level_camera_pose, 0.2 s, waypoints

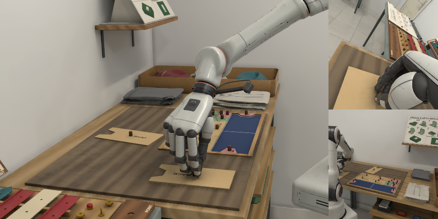R 68 466 1075, -1 100 0, -58 0 -81, 2, tips 22 54 176, 34 76 178, 9 77 178, -14 57 90, -30 56 82. Base. Camera 503, -1 27 96, 100 3 0
R517616519499600500442500419002t500500500i500500500m500500500r500500500l500500500 B500500500

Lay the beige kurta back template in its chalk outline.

R517611520499600500441500419000t500503499i500497499m500499499r500501496l500501497
